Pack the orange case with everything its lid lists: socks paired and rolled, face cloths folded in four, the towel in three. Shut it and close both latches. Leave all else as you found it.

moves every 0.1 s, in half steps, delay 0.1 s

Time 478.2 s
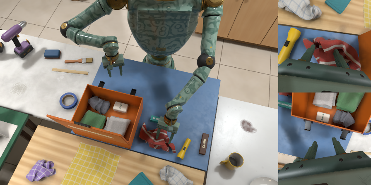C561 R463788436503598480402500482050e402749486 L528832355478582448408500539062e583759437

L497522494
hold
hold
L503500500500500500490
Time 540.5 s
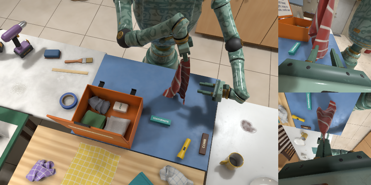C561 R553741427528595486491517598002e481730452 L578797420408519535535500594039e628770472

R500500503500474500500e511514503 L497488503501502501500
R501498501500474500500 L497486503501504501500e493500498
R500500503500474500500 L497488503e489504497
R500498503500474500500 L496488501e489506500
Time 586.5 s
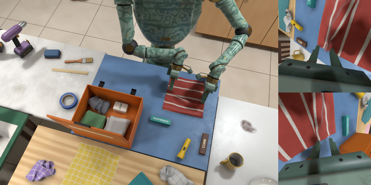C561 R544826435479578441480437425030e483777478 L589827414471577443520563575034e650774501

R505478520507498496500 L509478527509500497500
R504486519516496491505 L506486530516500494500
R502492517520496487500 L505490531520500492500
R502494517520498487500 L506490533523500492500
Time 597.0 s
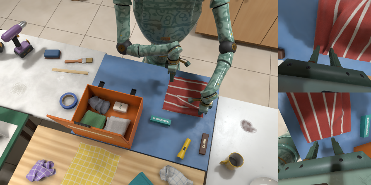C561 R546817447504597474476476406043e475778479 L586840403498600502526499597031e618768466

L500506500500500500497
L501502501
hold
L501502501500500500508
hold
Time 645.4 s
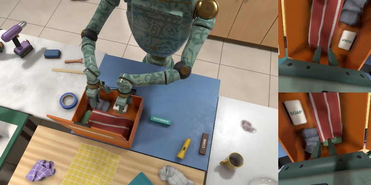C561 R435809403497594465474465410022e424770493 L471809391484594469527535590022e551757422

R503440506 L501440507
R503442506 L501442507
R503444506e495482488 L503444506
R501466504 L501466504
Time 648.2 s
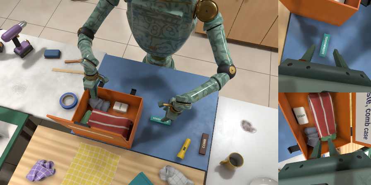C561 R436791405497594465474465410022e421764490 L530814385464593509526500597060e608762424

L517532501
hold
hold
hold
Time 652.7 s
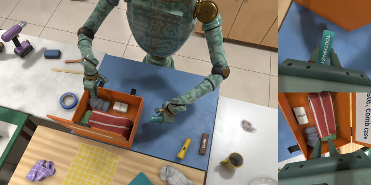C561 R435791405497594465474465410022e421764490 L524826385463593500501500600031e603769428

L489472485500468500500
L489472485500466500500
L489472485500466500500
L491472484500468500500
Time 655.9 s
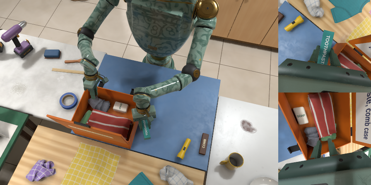C561 R435791405497594465474465410022e421764490 L503797361507593463402500483031e561757419

B500500464
B500500450
B500500440
B500500434
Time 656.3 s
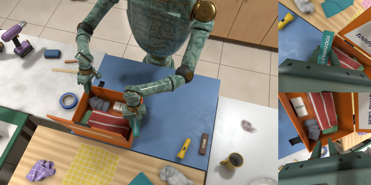C561 R424791415493594466465466413022e419764502 L487797364503593463400500493031e550757416

B500500432
B500500432
B500500436
B500500443
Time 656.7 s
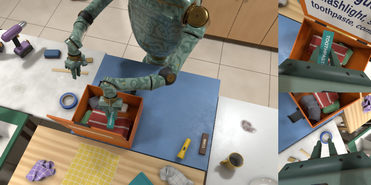C561 R405791439486594468447465422022e418764525 L456797377495593463401501514031e529757414

B500500454
B500500466
B500500481
L501500499501500501500
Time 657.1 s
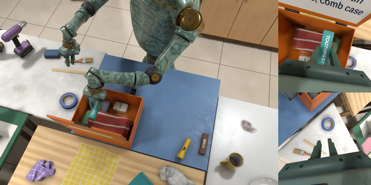C561 R395791459482594470436465431022e420764542 L436797389490593464404501528031e513757415

hold
hold
hold
L500498503
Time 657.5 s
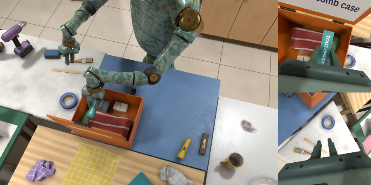C561 R394791460481594470436465432022e420764543 L435797390489593464404500529031e513757415

hold
hold
L495522491
L489544483500502500500
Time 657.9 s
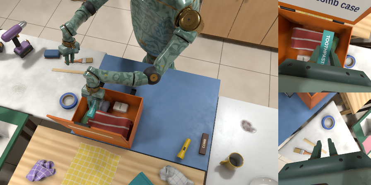C561 R394791460481594470436465432022e420764543 L435797390489593464404500529031e513757415

L488552478
L488552478499502501500
L492554488
L497554497
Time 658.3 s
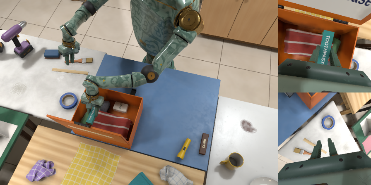C561 R394791460481594470436465432022e420764543 L432809385489593464405500530031e510756418

L499554499
L499552499
L499554499
L499552501
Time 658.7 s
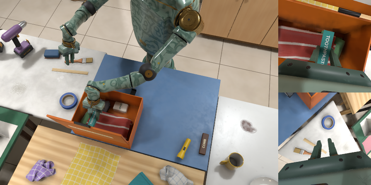C561 R394791460481594470436465432022e420764543 L432822385489593464405500531031e508757421

L499538501500500500500
L499526501
L501520501
L501518501
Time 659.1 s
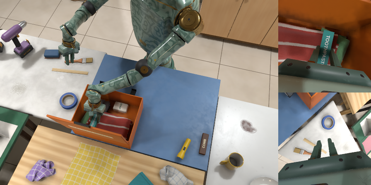C561 R394791460481594470436465432022e420764543 L431830385489593464405500531031e503756427

L500510500
hold
L501500501
hold
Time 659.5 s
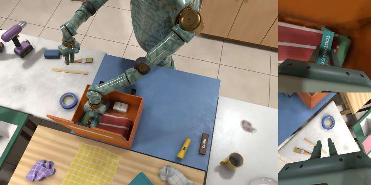C561 R394791460481594470436465432022e420764543 L431832385489593464405500531031e501755429

hold
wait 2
L500500500500500500516
hold
hold
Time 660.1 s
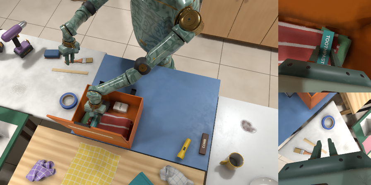C561 R394791460481594470436465432022e420764543 L432832385489593464405500531046e501755429

hold
L501496501
L500484500
L501468499
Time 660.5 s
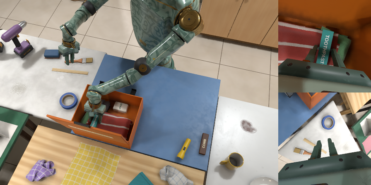C561 R394791460481594470436465432022e420764543 L432832385489593464405500531047e502756428

L503460500
L503458500500500500504
L506444500e525500468
L513426499500500500506
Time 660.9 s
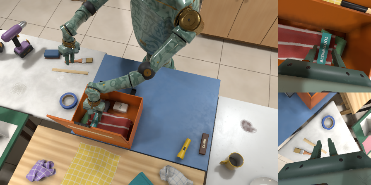C561 R394791460481594470436465432022e420764543 L432822385488593464405500531051e506758423

L517418501
L516420499
L510448499
hold
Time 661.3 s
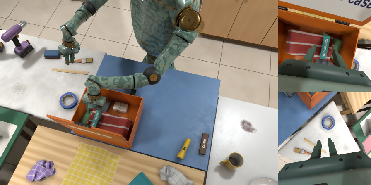C561 R394791460481594470436465432022e420764543 L435806385488592464405500531055e513758416

hold
L531484493500500500503
L563468485500500500505
L574466480
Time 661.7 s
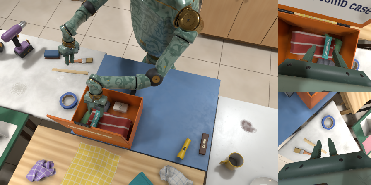C561 R394791460482594470436466432022e420764543 L439803384488593464405500531060e516759414

L574470480e565510464
L581480479501502499500
L591494475501504499500
L599500471500504500500
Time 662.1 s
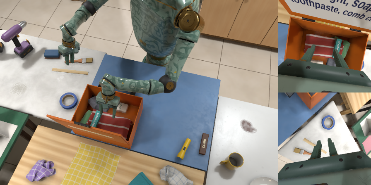C561 R394791460482594470436466432022e420764543 L456797379487593465405499532060e531762406

L600500473499506499503
L597500475500506497500
L596500474501506499500
L596500474
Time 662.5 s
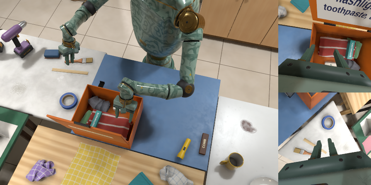C561 R394791460482594470436465432022e420764543 L478797373486592465407500536063e553763400

L599500474501504499500
L599500474500506497500
L596502474500506500503
L593512474500506500500
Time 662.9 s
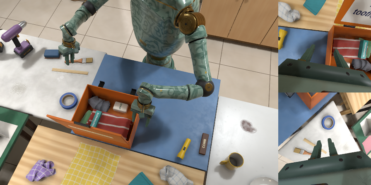C561 R394791460482594470436465432022e420764543 L499798367485593466408500540063e576758398

L593522474500506500505
L590526474500506500500
L590528474501506499500
L592528472501508499500
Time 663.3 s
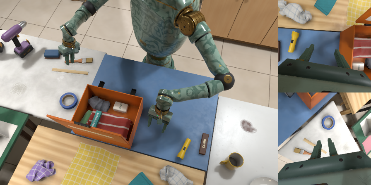C561 R394791460481594470436465432022e420764543 L520803361483593466410500544068e596747400

L590526474500508500500
L589526475500506500500
L586528475500506500503
L579534476
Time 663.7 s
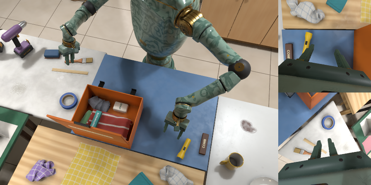C561 R394791460481594470436465432022e420764543 L540809355482593467413500549068e606723401

L573542479
L570546481
L566544483
L540526490
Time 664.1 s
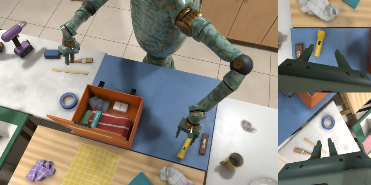C561 R394791460481594470436465432022e420764543 L557819350481593468413500550071e605714400

hold
hold
hold
hold
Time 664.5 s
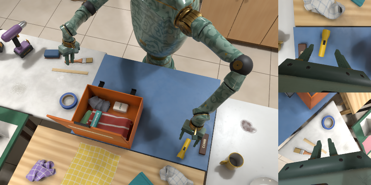C561 R394791460481594470436465432022e420764543 L560821349481593468413500550071e605715400

hold
L497524494500500500497
L495550486500498500496
L498560483
L498556483499498501497
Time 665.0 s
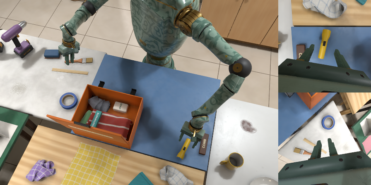C561 R394791460481594470436465432022e420764543 L559826348482593468413500549067e607724401

L496544487
L495532491499498499497
L495526491
L495522491500500500497
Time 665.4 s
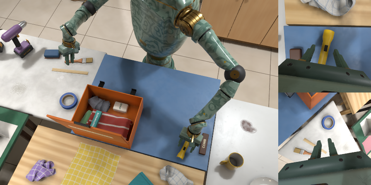C561 R394791460481594470436465432022e420764543 L558837345482593467412500548061e607740405

L497514494
L500504500500500500497
hold
L501498501500500500497
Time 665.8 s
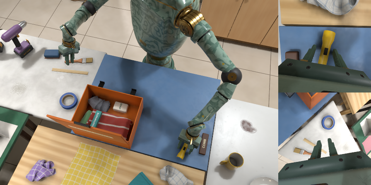C561 R394791460481594470436465432022e420764543 L558840344482593468413500548055e605745405

hold
L500498500500500500495
hold
L500500500497500500495
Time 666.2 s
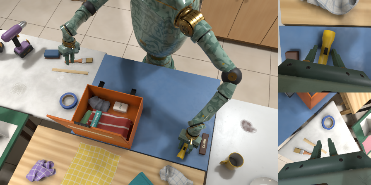C561 R394791460481594470436465432022e420764543 L558840344482593468413500548047e605745405

hold
L500500500500500500495
L500498500
L501498501500500500495
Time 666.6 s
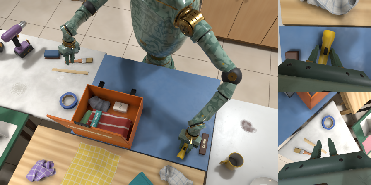C561 R394791460481594470436465432022e420764543 L558840344482593467413500548037e605745405

hold
L500498500500500500495
hold
L500500500500500500495
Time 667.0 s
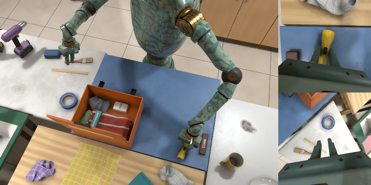C561 R394791460481594470436465432022e420764543 L558840344482593467413500548027e605744405

hold
L500500500500500500495
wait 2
L498484504
L496468507
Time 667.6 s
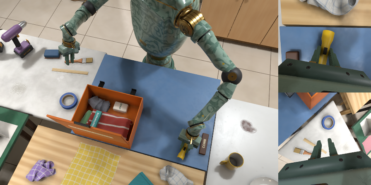C561 R394791460481594470436465432022e420764543 L558840344482593467413500548026e605745405

L494460508
L491456511
L474446516
L457438524
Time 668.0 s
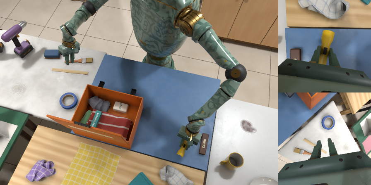C561 R394791460481594470436465432022e420764543 L556830346482593467412500548026e607736403

L448432526
L448430526
L451432527
L448436526
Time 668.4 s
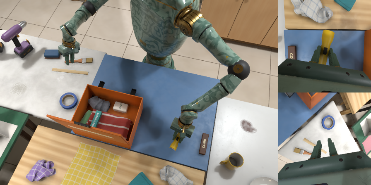C561 R394791460481594470436465432022e420764543 L544815351482593467412501548026e606726401

L441450525501498501500
L434464523501496501500
L431472523500494500500
L431474523500494500500
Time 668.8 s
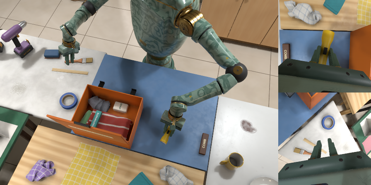C561 R394791460481594470436465432022e420764543 L531805357483593467411500546026e605730401

L431472523500494500500
L433472524500494500500
L433472524500494500500
L431476523500494500500
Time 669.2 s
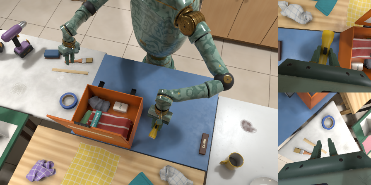C561 R394791460481594470436465432022e420764543 L515799362484593467409500542026e596747400

L428484523
L426494523499496501500
L423498523499494501500
L423498523500494500500
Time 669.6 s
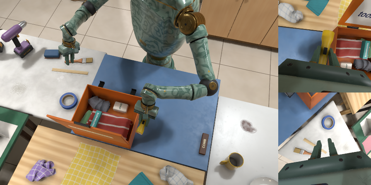C561 R394791460481594470436465432022e420764543 L499797367485593466408500538026e580756398

L424500524500494500500
L424500524
L424498521499496501500
L423498523500494500500
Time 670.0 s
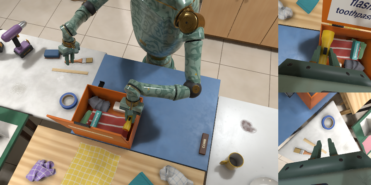C561 R394791460481594470436465432022e420764543 L481797372487593465406500535026e561761399

L424498524500494500500
L426500523499496501500
L437510520
L449522515
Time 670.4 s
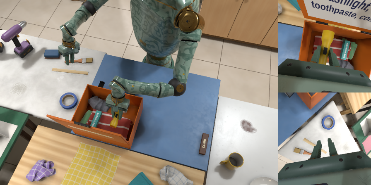C561 R394791460481594470436465432022e420764543 L464797377489593464405500531026e543763402

L454526512
L457526513
L456528514
L457530513
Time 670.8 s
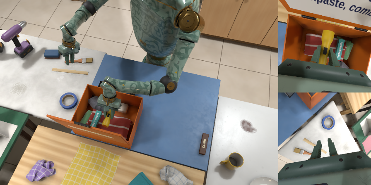C561 R394791460481594470436465432022e420764543 L454803379489593464405501531026e533763406

L471534507
L487540504501498501500
L494546503
L491546503
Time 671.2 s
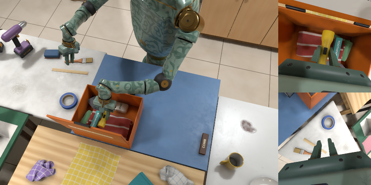C561 R394791460481594470436465432022e420764543 L448812381489593465405500530026e526764410

L491544503
L493540504
L497524503
L500506500
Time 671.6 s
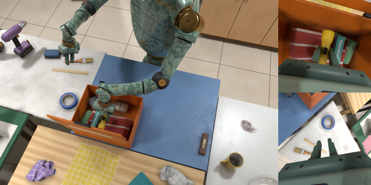C561 R394791460481594470436465432022e420764543 L446821382489593465405500530026e524765413

hold
hold
L500514500
L500532497
L500538497
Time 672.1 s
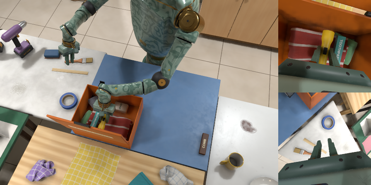C561 R394791460481594470436465432022e420764543 L446823381489593465405500530026e523766414

L500534500
L500526500
L501518499
L501516501
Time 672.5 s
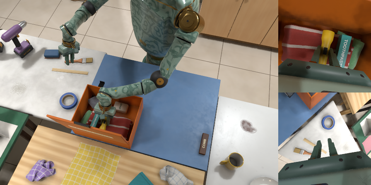C561 R394791460481594470436465432022e420764543 L446831381489593465405500530026e522767416

L501514501
L501508501
hold
hold
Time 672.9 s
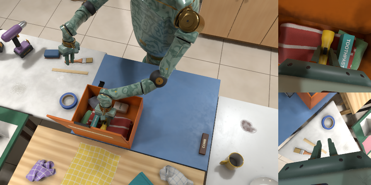C561 R394791460481594470436465432022e420764543 L446834381488593464405500530026e521767417

hold
L500500500500500500514
hold
hold
hold
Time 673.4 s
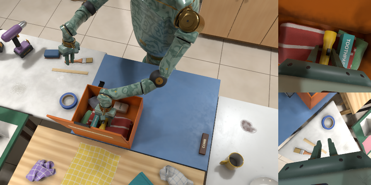C561 R394791460481594470436465432022e420764543 L446834381488593464405500531040e521767417

L503488500
L503470500
L500458500
L500454500
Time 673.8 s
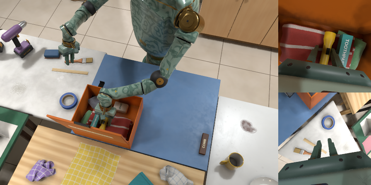C561 R394791460481594470436465432022e420764543 L446831381488593464405500531040e522767416

L504446499500500500505e512488481
L510432499
L514424501500500500510
L515422502
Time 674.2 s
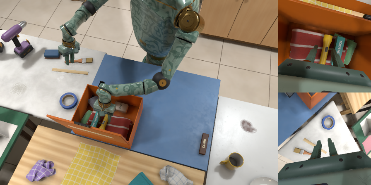C561 R394791460481594470436465432022e420764543 L447818381488593464405500531045e525765412

L513440499
L506472500
hold
L500498500
